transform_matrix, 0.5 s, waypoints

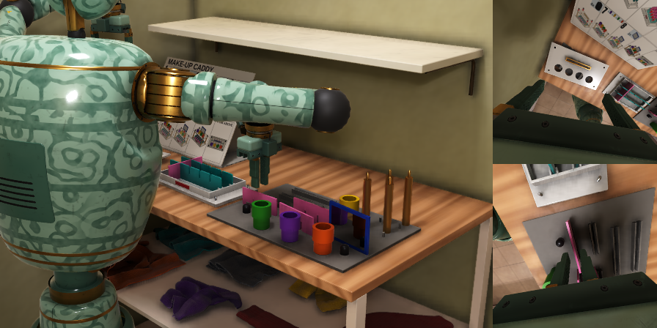R 371 -284 85, 0 0 -100, 95 -31 0, 20. L 575 312 320, 0 0 -100, 0 -100 0, 110. Base. Camera -1055 -1008 685, 83 44 -33, 47 -88 -1
right matrix: 0.311 0.951 0.000 0.371 0.951 -0.311 0.001 -0.284 0.000 0.000 -1.000 0.085; gripper: 0.020
left matrix: 1.000 0.001 -0.002 0.575 0.001 -1.000 -0.001 0.312 -0.002 0.001 -1.000 0.320; gripper: 0.110
base: 0.000 0.000 0.000

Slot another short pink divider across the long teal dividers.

right matrix: 0.304 0.953 -0.001 0.371 0.953 -0.304 -0.001 -0.284 -0.001 -0.001 -1.000 0.043
left matrix: 1.000 0.001 -0.002 0.575 0.001 -1.000 0.000 0.312 -0.002 0.000 -1.000 0.320
